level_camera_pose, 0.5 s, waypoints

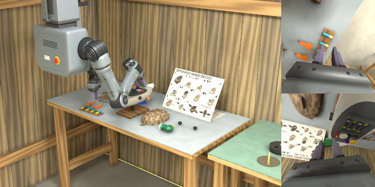R 2 920 2766, 40 81 43, -89 24 39, 29. L -329 1027 2781, 0 100 1, -45 0 -89, 27. Base. Camera 1941, 0 34 94, 100 1 0
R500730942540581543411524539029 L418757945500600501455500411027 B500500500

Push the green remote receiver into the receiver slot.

R498736962537583541425500566000 L418757945500600500455500411027
